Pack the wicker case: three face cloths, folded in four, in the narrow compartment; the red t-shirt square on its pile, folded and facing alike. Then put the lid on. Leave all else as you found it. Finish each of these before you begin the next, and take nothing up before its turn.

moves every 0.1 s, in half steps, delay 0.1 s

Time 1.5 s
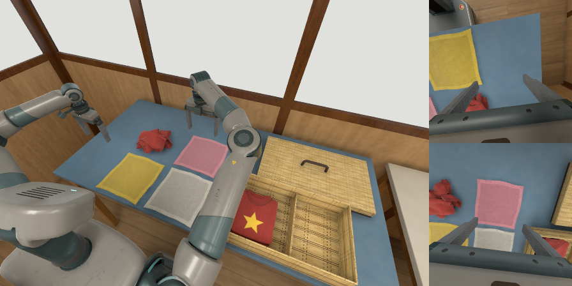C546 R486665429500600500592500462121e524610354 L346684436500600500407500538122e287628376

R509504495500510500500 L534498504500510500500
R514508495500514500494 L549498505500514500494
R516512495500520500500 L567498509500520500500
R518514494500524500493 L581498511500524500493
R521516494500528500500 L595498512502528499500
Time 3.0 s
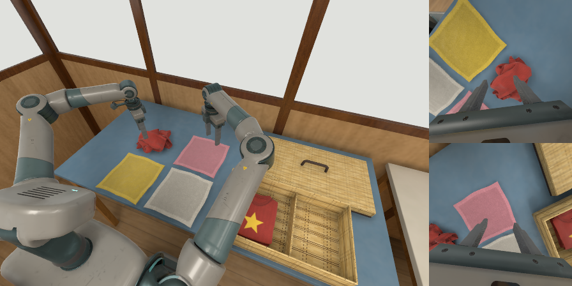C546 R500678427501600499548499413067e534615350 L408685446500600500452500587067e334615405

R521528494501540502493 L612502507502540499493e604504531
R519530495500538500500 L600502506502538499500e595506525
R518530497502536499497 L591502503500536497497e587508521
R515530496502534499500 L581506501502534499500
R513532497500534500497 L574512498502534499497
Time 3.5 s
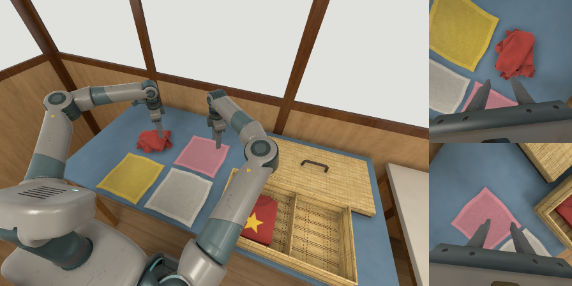C546 R503684427501600499524499403057e537617349 L428686448500600500475500597057e350615410

R510538497500534500500 L572522495502534499500
R512544499500536500500 L572530495500536500500
R512548499500538500500 L572540495500538500500
R512548499501538502495 L571544494500538500495
R510550497503538500500 L568550493502538499500e566532507
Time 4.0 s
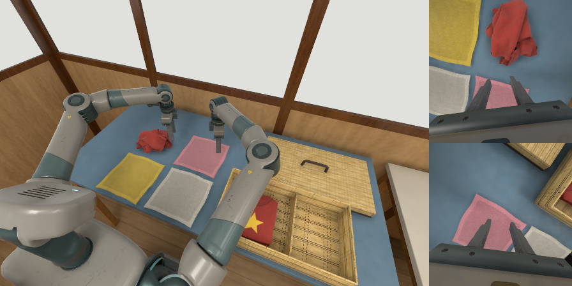C546 R506694427500600499495499400049e539622349 L445693447500600499505501600049e367621413

R509548498502536499497 L564550494502536499497
R507548500502534499500e499522506 L558550493502534499500
R507544500500532500497e498522507 L554548494502532499497
R506540498500528500500e498520507 L545546493502528499500
R504532499500524500497 L539538495502524499497
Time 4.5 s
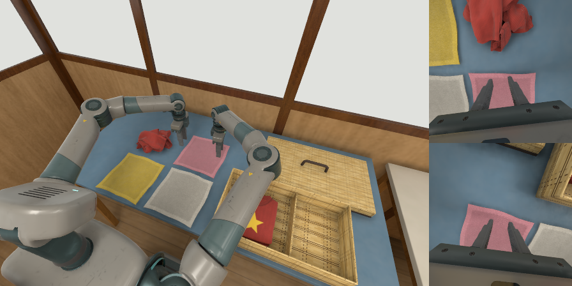C546 R508705427500600500471500404043e540626349 L457704446500600500529500596043e379627414

R503522498500516500500 L529528495500518500500
R502516499500512500500 L518518497500512500500
L509508498
L503504498
hold
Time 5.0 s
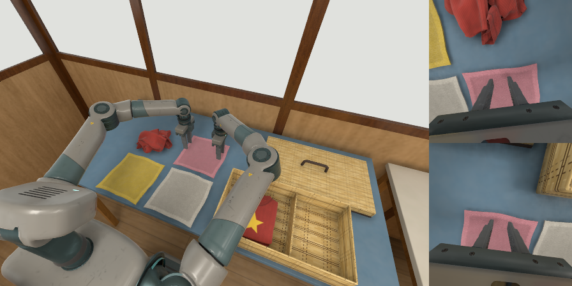C546 R509708427500600499462500407040e540627349 L462708446500600500538500593040e383630414

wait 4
R499496496 L498496497
L498494497
hold
R498496497 L499496496
hold
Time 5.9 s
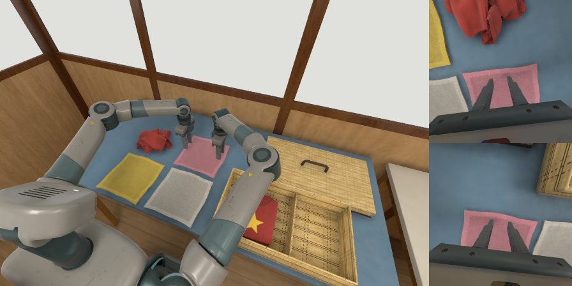C546 R508708427500600499462500407040e541627349 L462708446500600500537500593040e383630414

hold
hold
R499506498 L499504498
R500514497 L499514498
R500526497 L499526498
R500532497 L499534498
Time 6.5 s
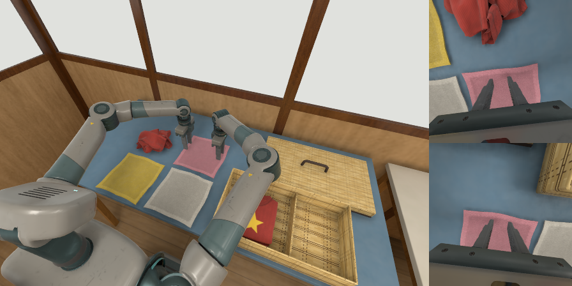C546 R508710427500600499462500407040e541628349 L461710446500600500537500593040e383631414

R499534498 L499534498
R499532498 L500532497
R499528498 L500526497
R499522498 L499520498
R499516498 L499516498
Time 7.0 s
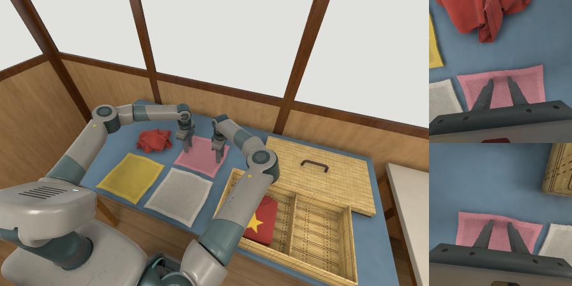C546 R508717427500600499462499407040e541632350 L462717446500600500537500593040e383635415

R499512498 L499512498e507508500
R500508497 L500510497e509502498
R500506497 L500506497e506502498
Le504508499
hold
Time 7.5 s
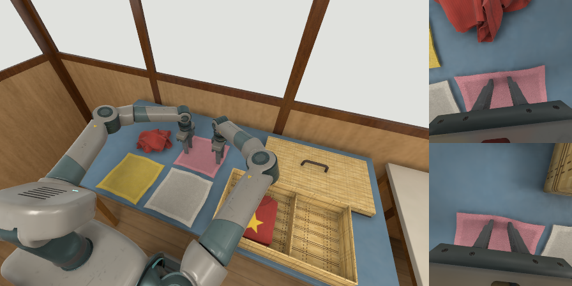C546 R508719427500600500462500407040e541633350 L462719446500600500537500593040e383635415

R500504497500500500500
hold
hold
R500504497500500500494 L499504498500500500494
hold
hold
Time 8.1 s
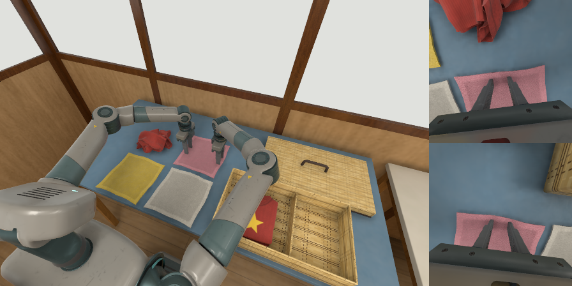C546 R508719427500600500462500407040e541633350 L462719446500600500537500593034e383636415

hold
hold
hold
R500504497500500500496 L499502498500500500496
hold
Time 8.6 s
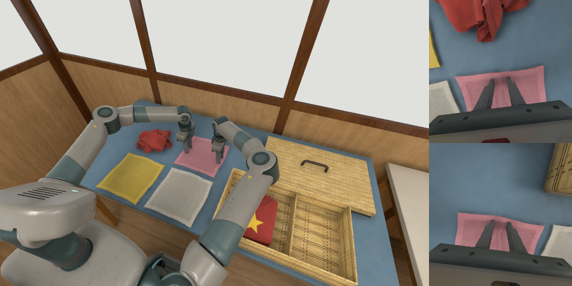C546 R508719427500600500462500407031e541633350 L462719446500600500537500593034e383636415

hold
hold
R500504497500500500495 L498504497500500500495
hold
R500504497500500500495 L498504497500500500495
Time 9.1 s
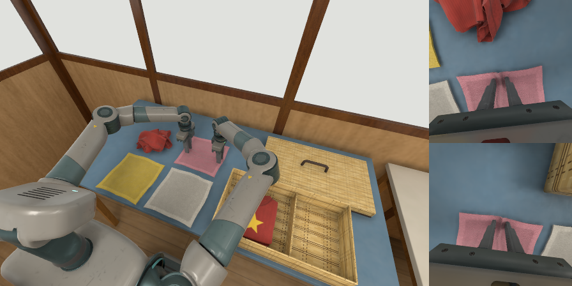C546 R508719427500600500462500407026e541633350 L462719446501600500537500593026e383636415

hold
R499504498500500500495 L499502498500500500496
hold
R499504498500500500496 L499502498500500500495
hold
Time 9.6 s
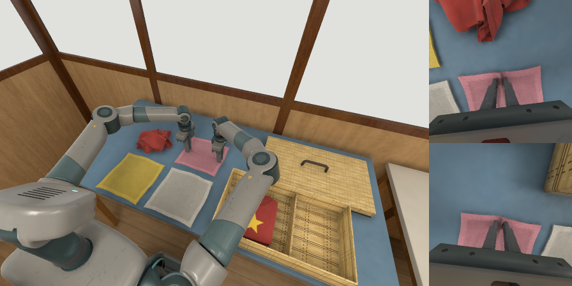C546 R508719427500600500462500407014e541633350 L462719446501600500537499593013e383636415

R500504497500500500493 L499504498498500501493
R500504497500500500493 L499504498498500501493
hold
hold
hold
R500504497499500498490 L499504498501500502490
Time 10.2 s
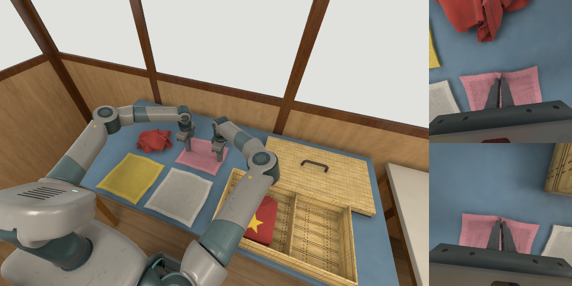C546 R508719427500600500462500407006e541633350 L462719446501600500537500593005e383636415

hold
hold
L498502497500500500500
hold
hold
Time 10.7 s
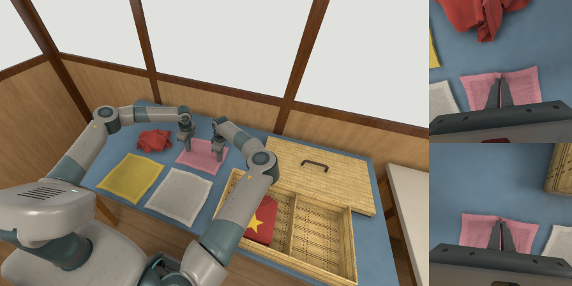C546 R508719427501600500462500407005e541633350 L462719446500600500538500593004e383636415

hold
R500498497 L499498498
R502492499 L499492498
R500482500 L498482501
R501470502 L498470501
R501458502 L500458503
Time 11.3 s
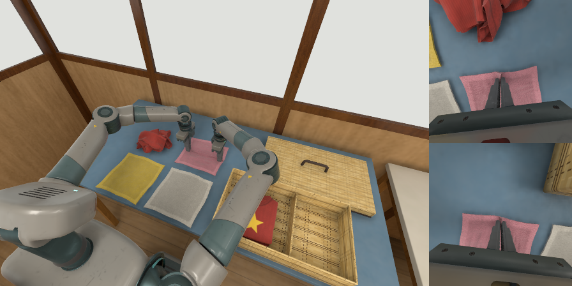C546 R508718427501600500462500407005e541633350 L462718446500600500538500593004e383635415

R501450502 L501450502
R501446502 L502446503
R502444503 L502444503e511476494
R502444506 L502444506e512472493
R502446506 L502444506
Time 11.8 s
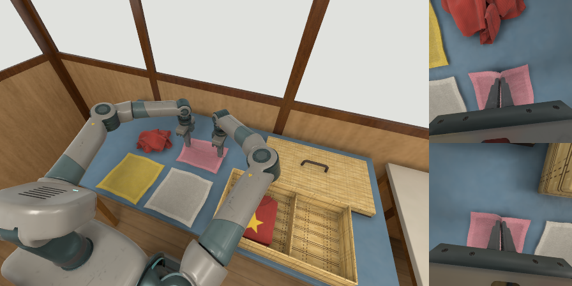C546 R509707428501600500462500407005e540627349 L462707447500600500537500593004e384629414

R502450506 L502450506
R502454506 L502454506
R503458508 L502460509502500499500
R505464509503500500500 L503464510
R505466514504500499500 L504466515506500498500
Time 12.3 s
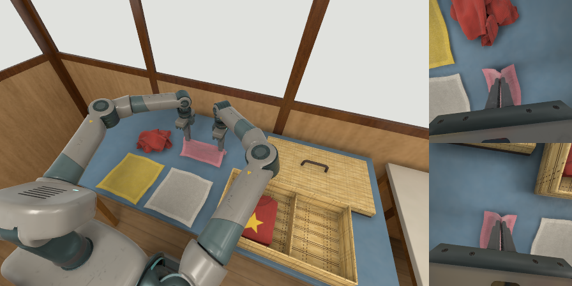C546 R509697430501600500462500407005e538623350 L463697449500600500538500593004e385625413

R509466518508500497500 L506464518508500497500
R509466521509500495500 L509464521510500497500
R510466523511500494500 L510466523510500497500
R510468523511500494500 L510470523510500497500
R510470523511500494500 L510472523512500496500
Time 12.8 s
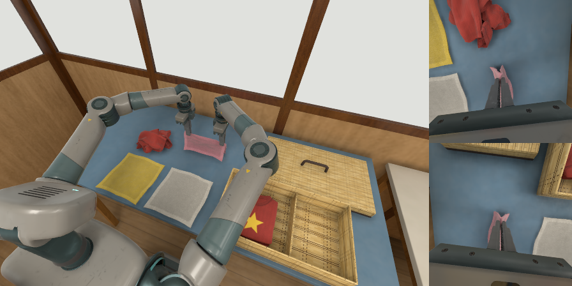C546 R511690434503600506462506408005e537620350 L465690453502600506538494592004e386622412

R509474521510500497500 L509474521512500496500e506490495
R507478520510500497500e490490503 L506478518509500495500e506488495
R505482514 L504482515508500497500
R505488509506500498500 L503488510
R502494503 L501492504
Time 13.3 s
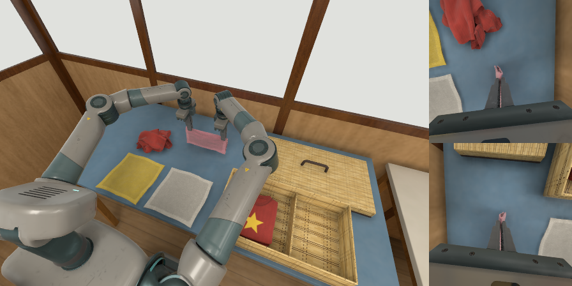C546 R513686439505599512463513408005e536617349 L466686458505599512537487592004e387619411

L500496500502500499500
hold
hold
hold
L499498498
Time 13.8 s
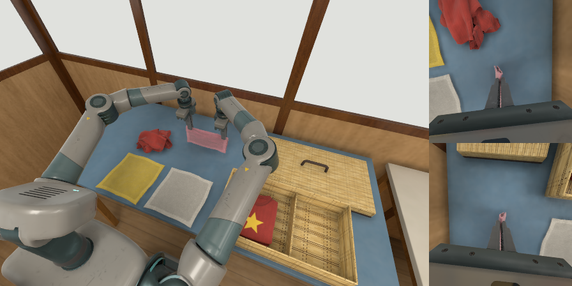C546 R513686439505599513463514408005e536617349 L467685458506599513537486592004e386619411

hold
hold
hold
hold
hold
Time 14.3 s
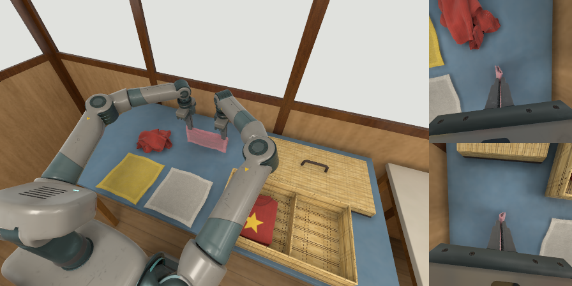C546 R513686439505599513463514408005e536617349 L467685458506599513537486592004e386619411

hold
hold
hold
hold
hold
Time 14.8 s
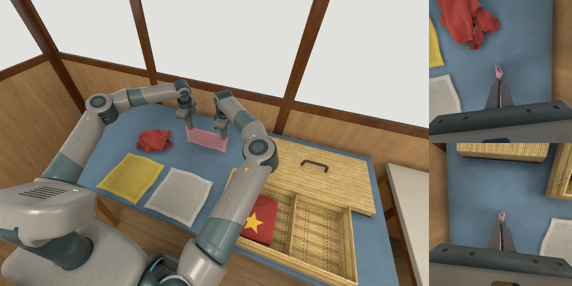C546 R513686439505599513463514408005e536617349 L467686458506599513537486592004e386619411

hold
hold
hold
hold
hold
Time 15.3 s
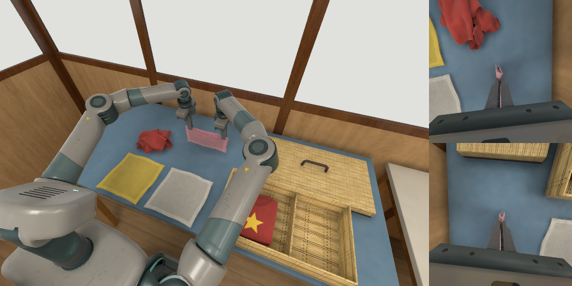C546 R513686439505599513463514408005e536617349 L467686458506599513537486592004e386619411

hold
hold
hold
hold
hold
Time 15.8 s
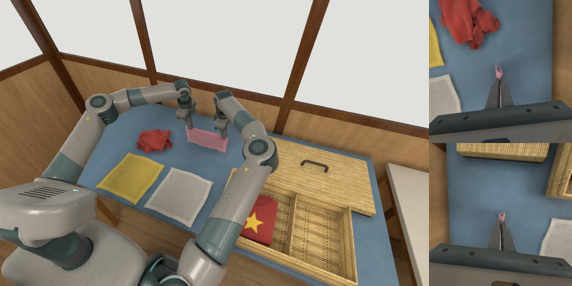C546 R513686439505599513463514408005e536617349 L467686458506599513537486592004e386619411

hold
R498500494502500499500 L499500496503500500500
R497502492503500498500 L497504492504500499500
R495508486505500496500 L495508486506500498500
R493512480508500497500 L490512480508500497500
R488518474509500498500 L488518474508500497500
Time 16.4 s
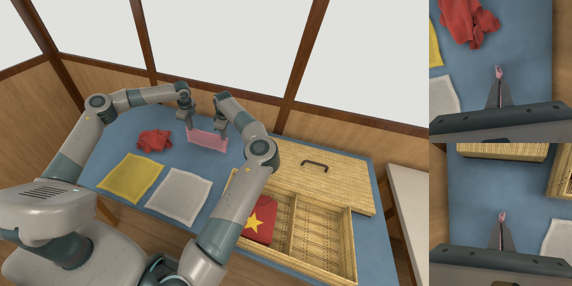C546 R513686439506599514463515408005e537616348 L466686458506599514537484591004e385619411

R488520471510500497500 L488520471509500495500
R487522467510500497500 L488522469509500495500
R487524467511500494500 L487524467511500494500
R486526465512500496500 L486526465512500496500
R485528464512500496500 L485528464512500496500
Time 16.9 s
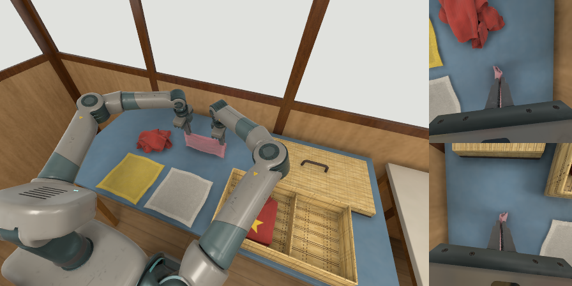C546 R510692432509597522463524410005e545615342 L464692451509597522537476590004e375619412

R485532458514500495500 L484532459514500495500
R483536455514500495500 L481536456514500495500e468502502
R481538452515500493500 L481538452515500493500
R481538452514500495500 L481536452515500493500
R482536453514500495500 L481536452514500495500
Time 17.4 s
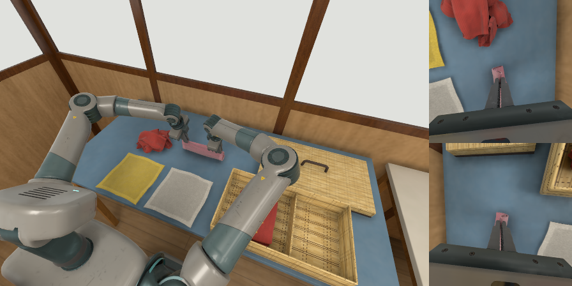C546 R507699424513594532464534413005e550615337 L460699443513594532535465587004e368619412

R481534456512498496500 L483536455511500494500
R484532459512498496500e509510495 L484534459509500495500
R485532461510500497500e508508497 L484532462509500495500
R486532463509500495500 L485530464510500497500
R485532464508500497500 L485532464510500497500
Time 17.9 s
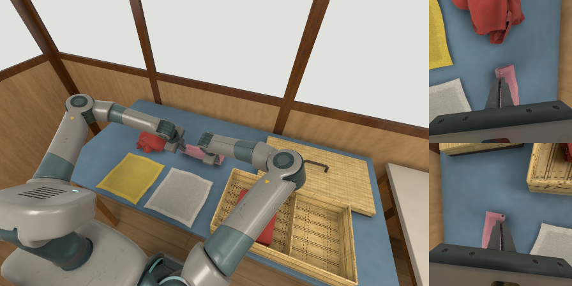C546 R504707415516590540466543416005e553617335 L457707434517590539534457584004e364621413

R486532465508500497500 L486532465509500498500
R487530467508500497500 L487530467508500497500
R488526469508500497500 L488526469506500498500
R489522473506500498500 L489522473506500498500
R491516479506500498500 L491516479
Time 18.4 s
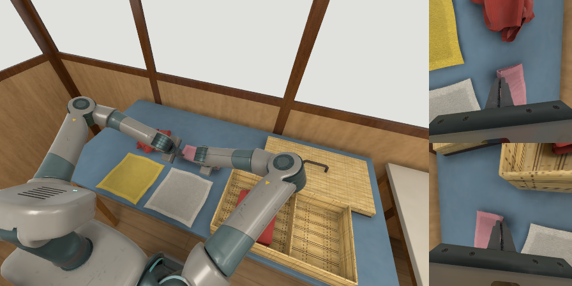C546 R501714408518588545467548419005e554620336 L454713427518588545533452581004e364625414

R495512486 L493512488504500499500
L497506492
L496502495502500499500
hold
hold
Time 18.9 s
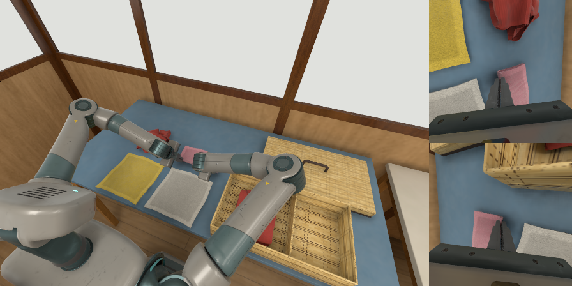C546 R500716406519587546467550420005e554622336 L453716425519587546533450580004e364627414

hold
R499498498500500500510 L500498500500500500510
R499496498500500500505 L500496500500500500505
hold
hold
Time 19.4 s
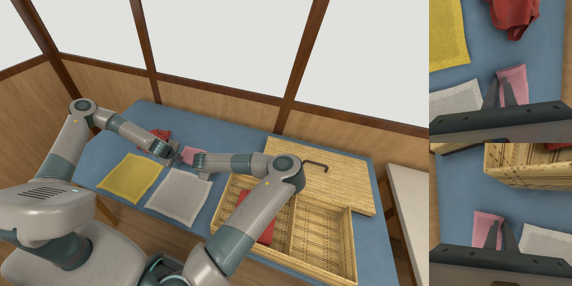C546 R500716406519587546467550420009e554622336 L453716425519587546533450580008e364627414

hold
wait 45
R499498498500500500508 L500498497500500500508
hold
R499494496500500500510 L499494496500500500504
R498490494 L498490497e503492498
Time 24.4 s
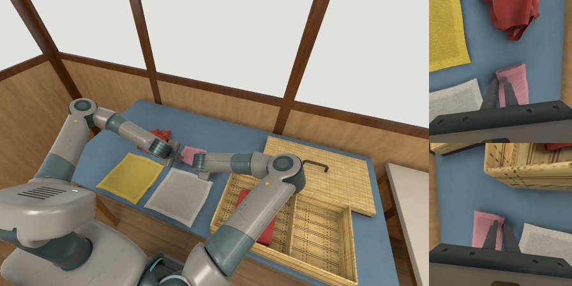C546 R500716406519587546467550420020e554622336 L453715425519587546533450580020e364627414

R496482488502500499503 L497482492500500500503e502484496
R494476482 L495476486
R491472479500500500504 L494472482500500500503
R491470479 L491468479
R493470480e497476492 L491470479
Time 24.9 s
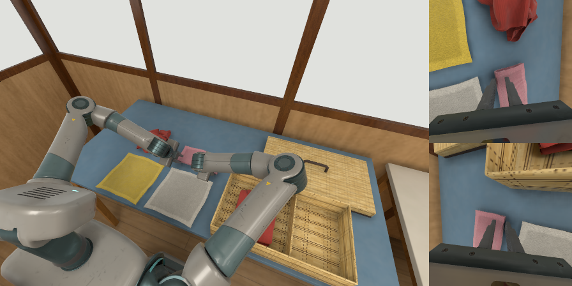C546 R499712404519586546468550420027e554619334 L452711423519587546533450580026e363623413

R495474486 L490474477
R495478494499496498503 L487478477498500501503
R494482502495492496500 L486480475
R493482508491486495500 L484482472496500501500
R490484513487480493500 L481484469492500503500
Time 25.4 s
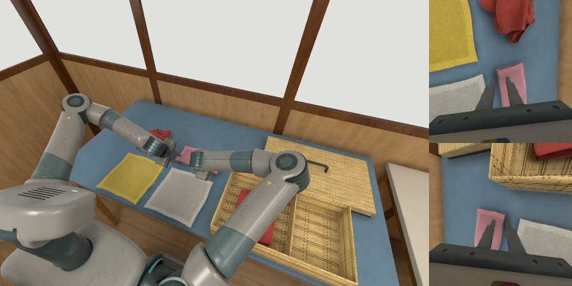C546 R498707402519587545470549418030e553614334 L450707419519587546533451581029e361619412

R488486517484476492503 L477484470491500505500
R485486519481470492500 L473484468489500506500
R486486521480466493500 L472484466486500505503
R485486524478462491500 L470484465485500507500
R484488525478460491504 L469484463485500507500
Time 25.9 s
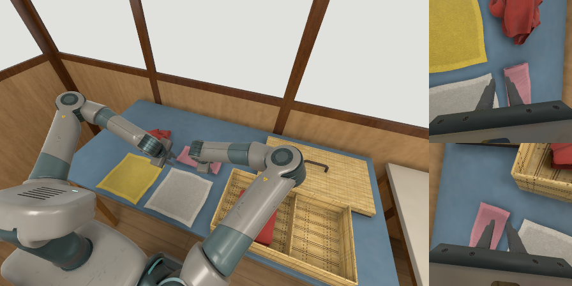C546 R495704406515592537491539408033e549611336 L445704412516591539534458584032e357616411

R482488526478458491500 L466486463485500507500e477486493
R482490526478458494500 L465486464482500506500e473486491
R481492525478458494500 L464486462480500507500
R483494523481458495503 L465486464480500507503
R484494522484460495500e477510525 L465486464480500507500
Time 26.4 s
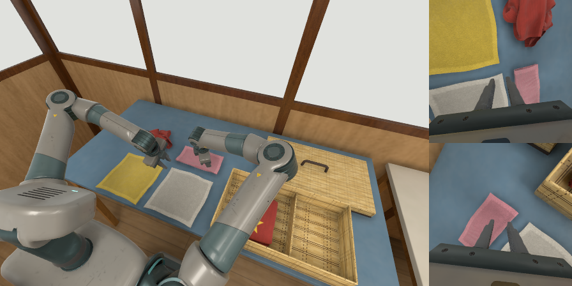C546 R492702412511596525521523405040e544611341 L438701405512596527536470589032e351613409

R486496521485462497500e478512524 L465488464480500507500
R486496518488464497500e480514523 L466488466482500509500
R486500518488464497500e480518523 L467490467483500508500
R486502518489464499500e480520523 L468490469483500508500
R486504518489464499500 L470490470485500507503
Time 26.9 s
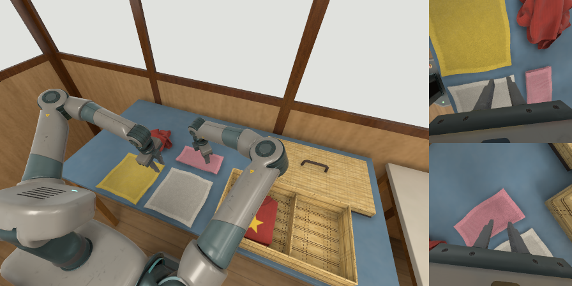C546 R489702417507598517547512413040e540614345 L431699398506599514537484592035e346612408

R485506517489462499500 L474492472485500507500
R485508517489462499500 L476492475486500505500
R486508518489460499500 L479494479486500505500
R485508519490462500503 L481494482489500506500
R486510518490462500500 L485494484491500505500
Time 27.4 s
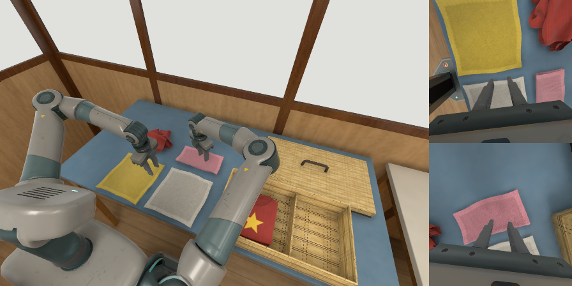C546 R485704421504599510570504429040e535619350 L425697393502600504538496593038e342613407

R487512515491464502500 L490496487
R487510515491464502500 L494496492
R488510514491468502500 L496498495498500501500
R490508513494470502500
R490508510494474502500
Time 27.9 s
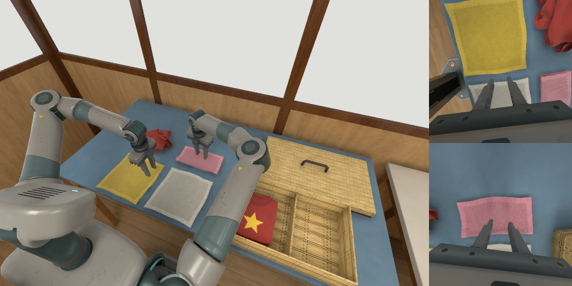C546 R482706425501600503586501449043e531624355 L423697391500600500538500593038e341613407

R493508508497478502500
R495504506498484501503
R495504504498488501500
hold
L500498497
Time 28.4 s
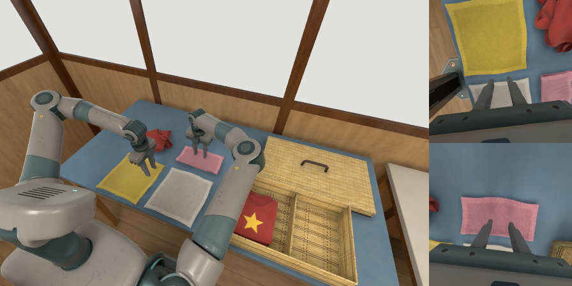C546 R481708427500600501592501461046e528627357 L423697391500600500538500593038e341613407

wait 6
L502498496
hold
hold
hold
hold
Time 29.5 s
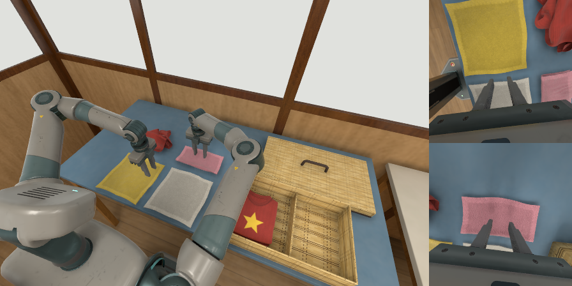C546 R481708427500600500592501462046e528627357 L423697391500600500538500593038e342613407

R500504500
R501512502 L502498499
R501522504
R501528504
R501532504
R500530503
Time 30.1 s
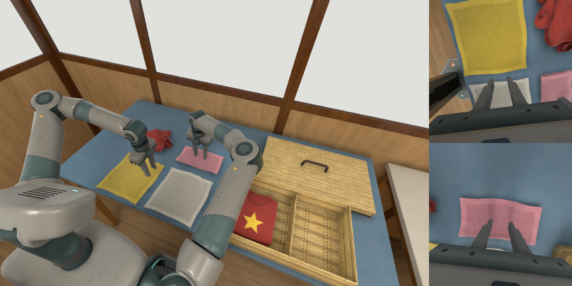C546 R481713428500600500592500462046e528630358 L423697391500600500538500593038e342613407

R500526503500498500500
R500520500
R499516498
R500514497
R500512497500500500497
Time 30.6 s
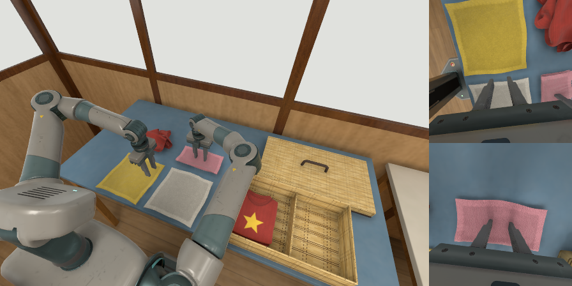C546 R481717429500600500593500463046e527633358 L423697391500600500538500593038e342613407

R500510497500500500496
hold
R500506497500500500503
hold
hold
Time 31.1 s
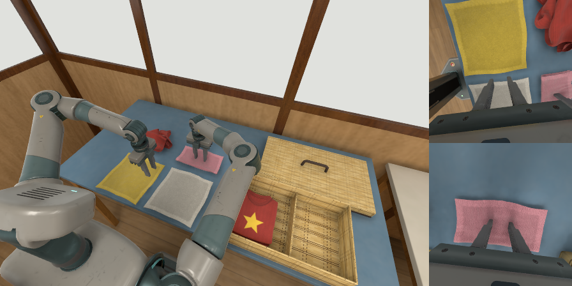C546 R481718429500600500593500463045e527633359 L423697391500600500538500593038e342613407

hold
hold
R500506497500500500494
hold
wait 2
R502506496500500500496
